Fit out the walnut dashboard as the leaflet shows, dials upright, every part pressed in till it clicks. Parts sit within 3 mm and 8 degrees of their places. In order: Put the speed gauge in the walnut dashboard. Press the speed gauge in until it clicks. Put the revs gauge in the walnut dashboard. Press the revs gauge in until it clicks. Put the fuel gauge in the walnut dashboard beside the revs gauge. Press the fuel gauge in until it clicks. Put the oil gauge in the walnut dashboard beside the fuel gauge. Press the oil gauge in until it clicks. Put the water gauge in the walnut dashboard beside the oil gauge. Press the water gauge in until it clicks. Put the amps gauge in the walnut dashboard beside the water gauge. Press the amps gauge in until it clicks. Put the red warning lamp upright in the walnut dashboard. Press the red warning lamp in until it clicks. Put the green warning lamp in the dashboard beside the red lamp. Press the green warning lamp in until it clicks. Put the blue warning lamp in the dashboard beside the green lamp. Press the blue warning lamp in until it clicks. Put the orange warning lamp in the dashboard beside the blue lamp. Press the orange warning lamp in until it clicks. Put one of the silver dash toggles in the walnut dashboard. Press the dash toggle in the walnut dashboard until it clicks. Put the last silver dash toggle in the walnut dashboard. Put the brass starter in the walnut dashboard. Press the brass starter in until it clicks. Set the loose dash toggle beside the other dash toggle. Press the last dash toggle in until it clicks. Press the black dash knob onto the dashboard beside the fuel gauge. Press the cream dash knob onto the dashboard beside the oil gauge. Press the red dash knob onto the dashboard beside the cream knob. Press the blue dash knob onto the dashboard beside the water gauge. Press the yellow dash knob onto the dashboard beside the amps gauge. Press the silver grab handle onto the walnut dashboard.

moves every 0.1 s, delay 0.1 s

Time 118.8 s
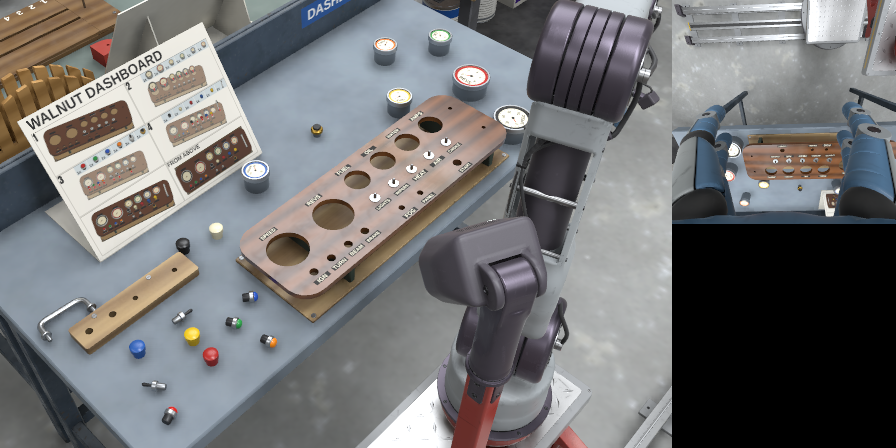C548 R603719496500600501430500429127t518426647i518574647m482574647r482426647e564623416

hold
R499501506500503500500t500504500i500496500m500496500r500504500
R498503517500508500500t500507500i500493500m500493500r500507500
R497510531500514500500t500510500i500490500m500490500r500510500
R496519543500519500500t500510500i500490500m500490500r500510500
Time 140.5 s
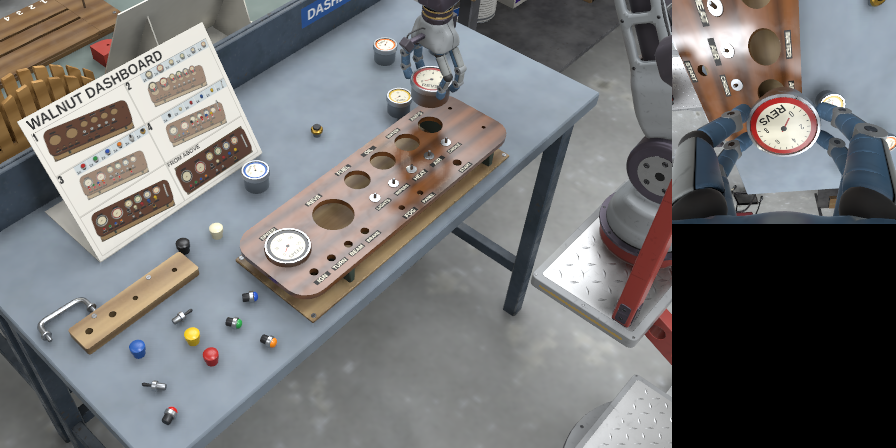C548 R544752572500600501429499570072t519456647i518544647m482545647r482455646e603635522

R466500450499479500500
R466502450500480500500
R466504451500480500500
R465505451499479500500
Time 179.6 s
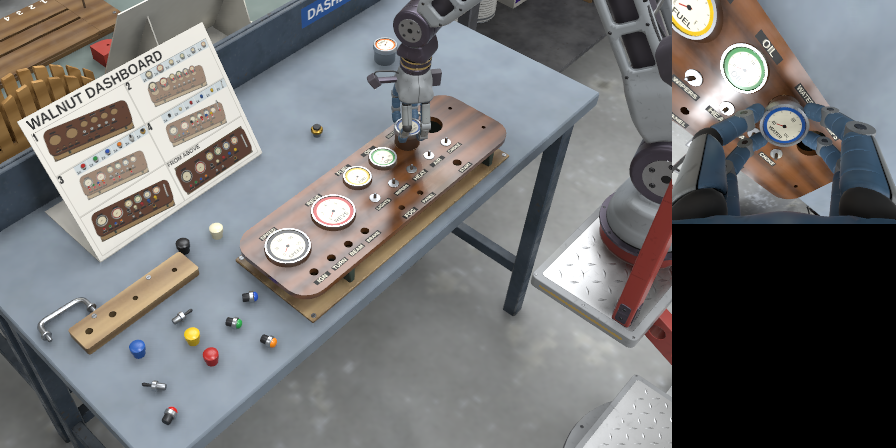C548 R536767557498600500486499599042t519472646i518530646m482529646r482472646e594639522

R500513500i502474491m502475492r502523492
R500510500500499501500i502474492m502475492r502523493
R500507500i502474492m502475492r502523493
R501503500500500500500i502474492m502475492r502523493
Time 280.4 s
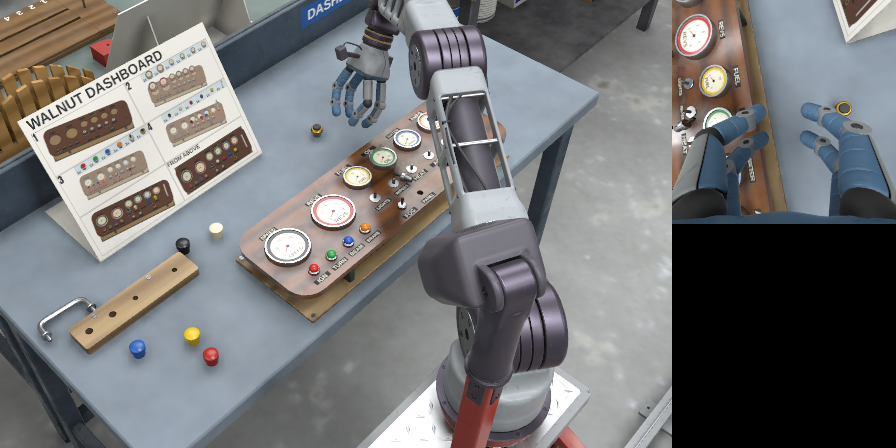C548 R504769572478591466443516580038t518473646i518527647m482527646r482473647e537690503

R466525535529496480500
R475524525524497487500
R485522514515498493500
R495515507508499497500
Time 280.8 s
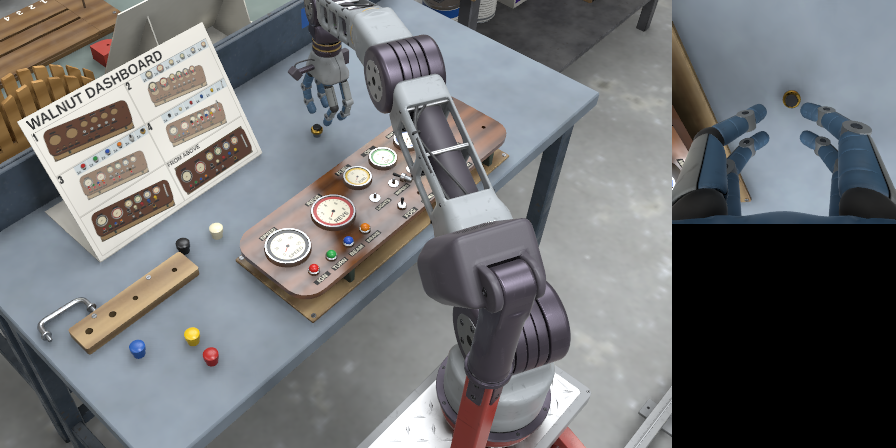C548 R494778584500600497441502581037t518473646i518527647m482527646r482473647e525691500

R499509503
hold
hold
hold
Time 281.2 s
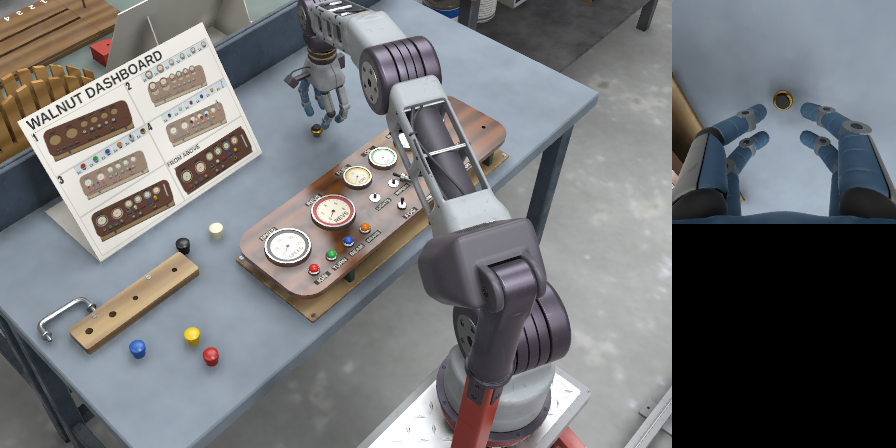C548 R493780585500600500441501581037t518473646i518527647m482527646r482473647e524692500

hold
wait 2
R498505499t500502500i500497500m500498500r500503500
R497510498t500505500i500494500m500495500r500506500
R497511498
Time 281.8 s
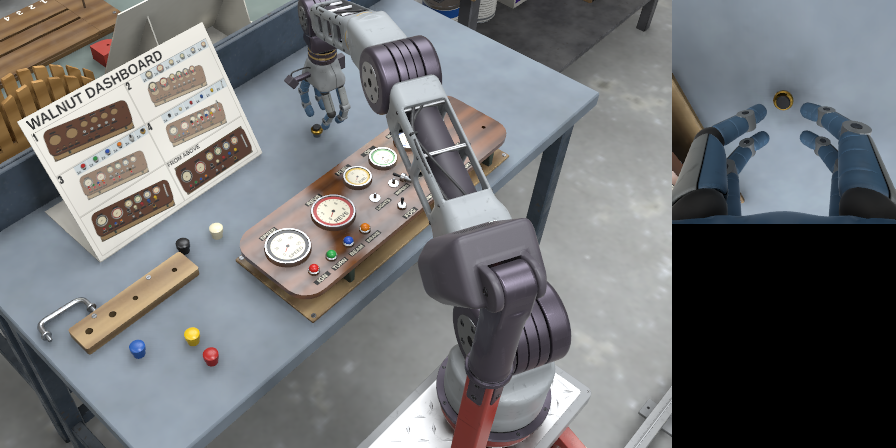C548 R493782584500600500441501581035t518475646i518525647m482526646r482475647e524692500

R498509498501500501500t500505500i500494500m500495500r500506500
R499508499t500505500i500494500m500495500r500506500
R500507500t500505500i500494500r500506500
R500506500t500502500i500494499m500496500r500506499
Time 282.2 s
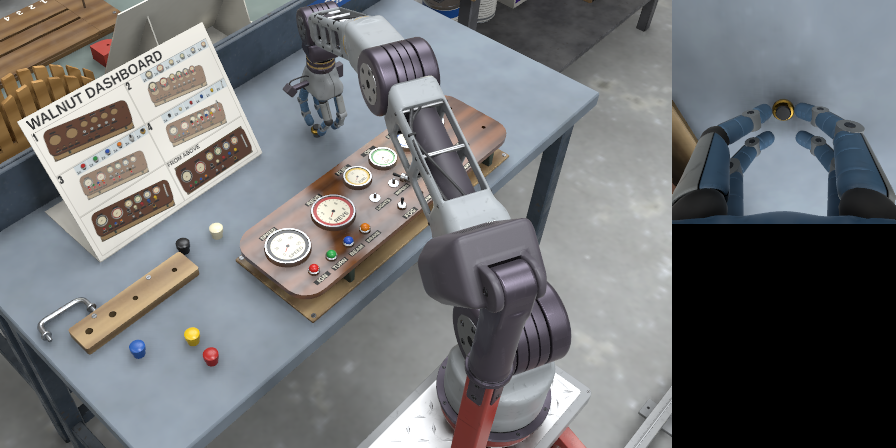C548 R492786584500600500441499581022t518481647i518518647m482520646r482482647e523693500

Rt500499500i500499499m500495500r500506499
R500504500r500506499
R500503500m500495500r500505500
Rm500495500r500504500
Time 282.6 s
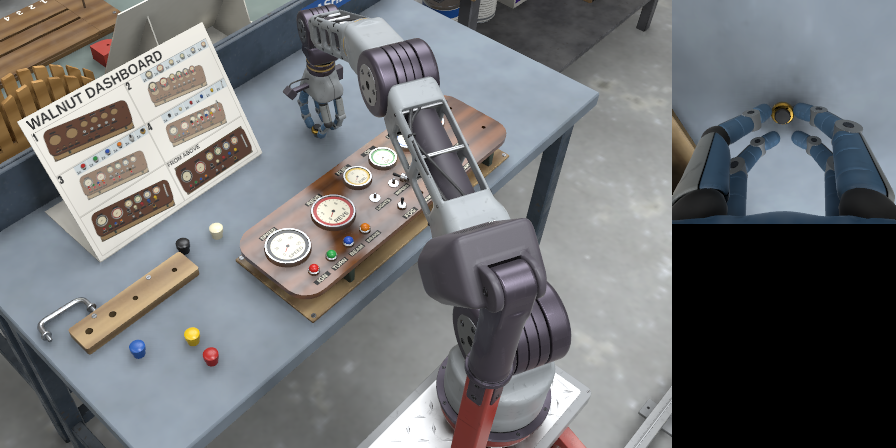C548 R492787584500600500441500581024t518479647i518519647m482515646r482489646e523693500

Ri500500501m500495500r500504500
Rm500495500r500504500
Rm500495500r500504500
Ri500499499m500495500
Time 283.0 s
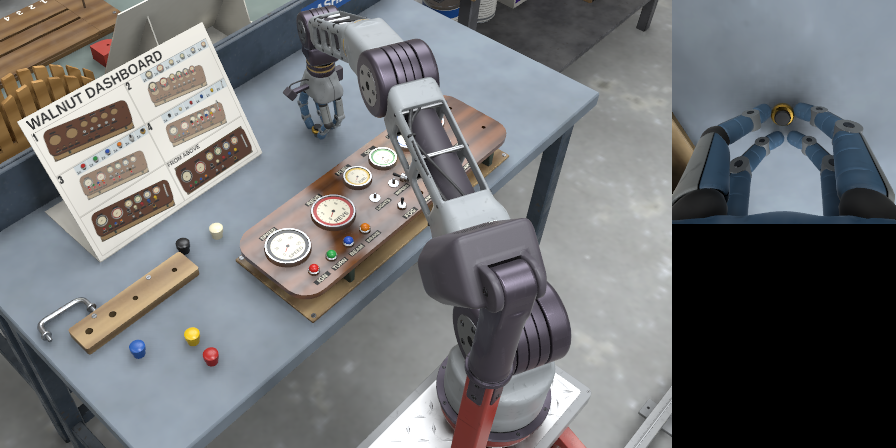C548 R492787584500600500441499581025t518479647i518519647m482510647r482493646e523693500

Rm500495500
Rt500506498i500491497m500494497r500506497
Rt500509497i500486495m500490494r500511494
Rt500507498i500489497m500492496r500509496
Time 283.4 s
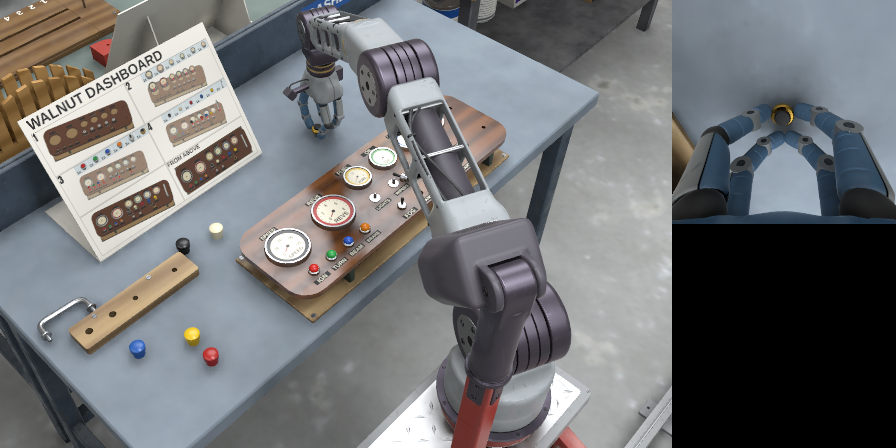C548 R492787584500600500441499581022t518480646i518518646m482507647r482494646e523693500

Rt500507498m500492496
Ri500490497r500509496
R501498500t500508498i500489497m500491496
R504488498500501500500i500488496r500510496
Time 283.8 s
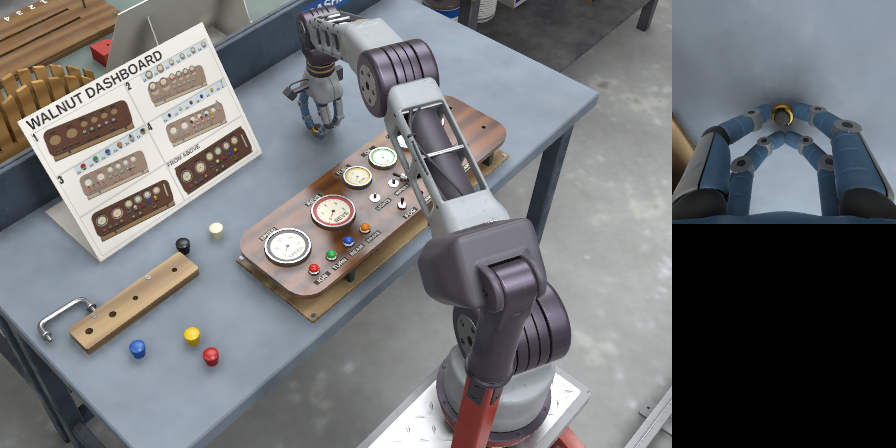C548 R492787584500600500441499581021t518480646i518517647m482507646r482495646e523693500

R509477495500502500500
R522468488500503500500t500508497m500490495r500510495
R536466480500505500500t500509497i500487495r500511495
R546467474500507500500t500510496i500486494m500488494r500512494
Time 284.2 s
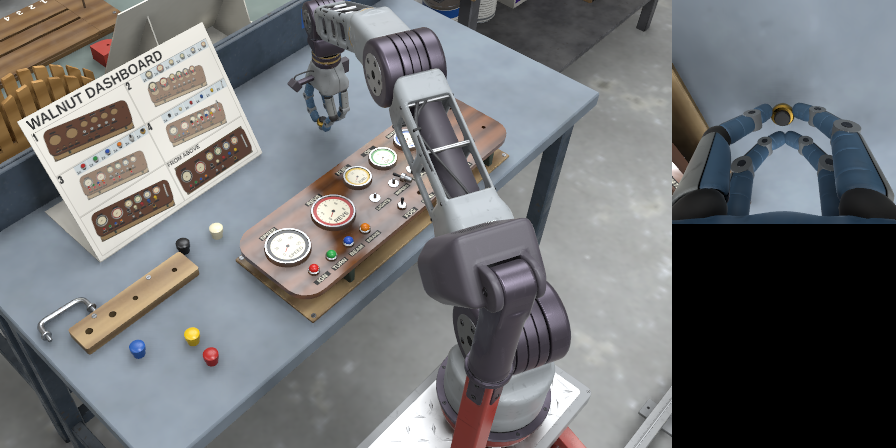C548 R499777580500600501444499583021t518481647i518517647m482507646r482495646e529678495

R550474471499507500500t500511496i500484494m500486494r500514493
R553480469499507500500t500512495i500482493m500485492r500515492
R554483469499508500500t500513495i500480492m500483491r500517491
R555487469500508500500t500514494m500482490r500518490
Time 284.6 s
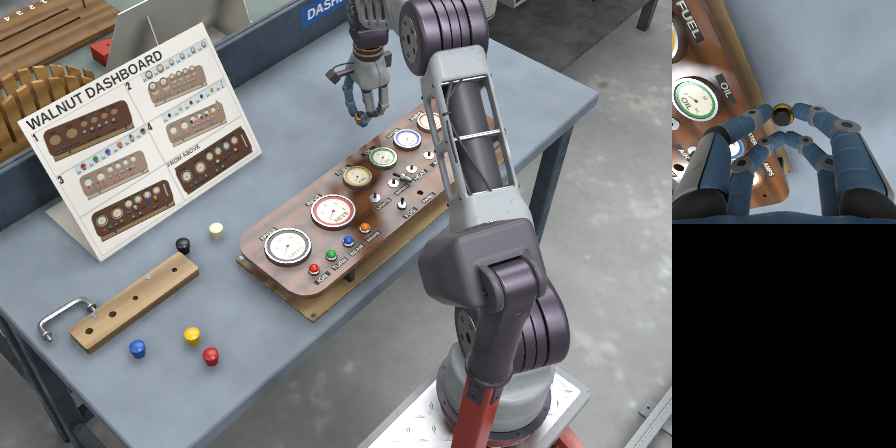C548 R521766567499600501454499589020t518481646i518517647m482507646r482496646e542658484

R555490468500508499500m500482491
R555493468499508499500
R555497468499508500500
R554503469499507500500
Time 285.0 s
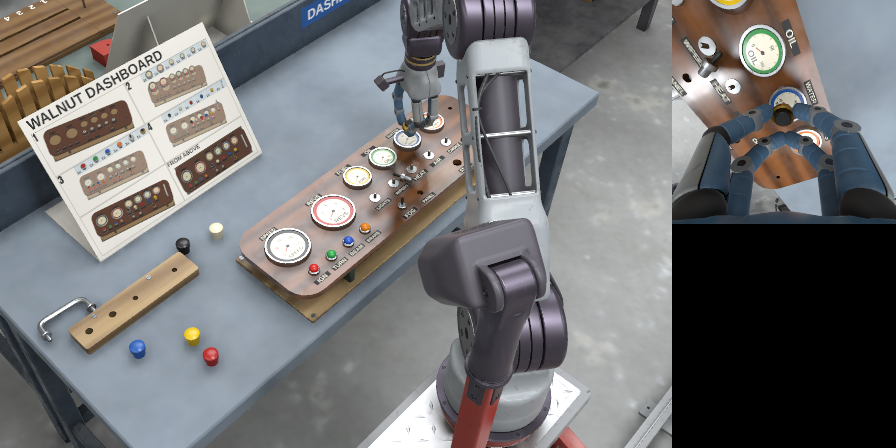C548 R545763553499600501465499594020t518481646i518517647m482506646r482496646e554647474

R549507472500507499500
R534512481500505499500
R519514489499503500500
R508511495
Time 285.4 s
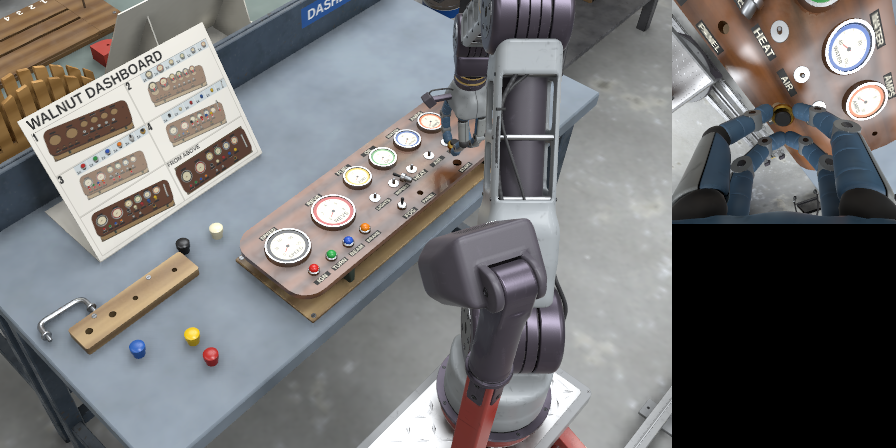C548 R563767543499600501473499596020t518481646i518517647m482506646r482496646e561644470

R503504498
R500501500500500499500
hold
R500500500
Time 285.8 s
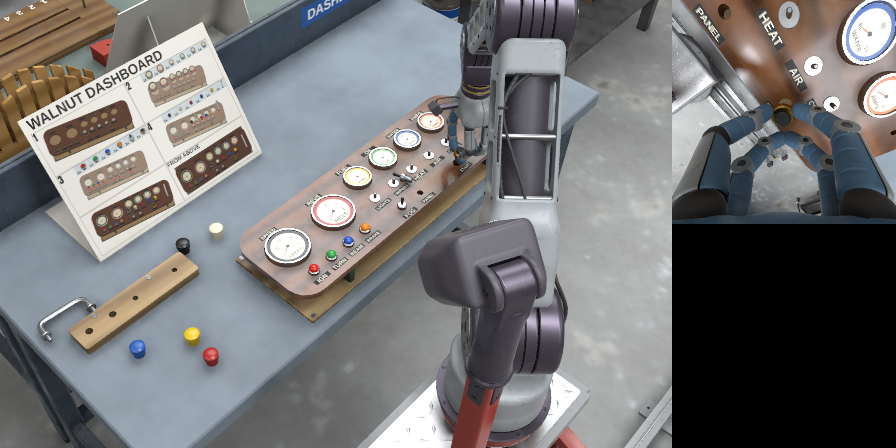C548 R565769542500600500474500597020t518481646i518517647m482506646r482496646e561644471

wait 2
R499503501501500499500
R497506502502500498500
R497506502
R499504501
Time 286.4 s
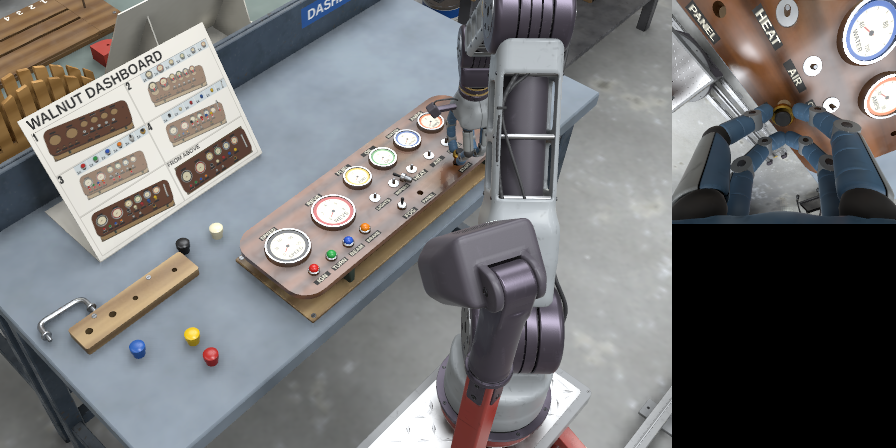C548 R564770543502600502474499597020t518481646i518517647m482506646r482496646e561645472

R500504500
R500504500
R500504500
R500503500
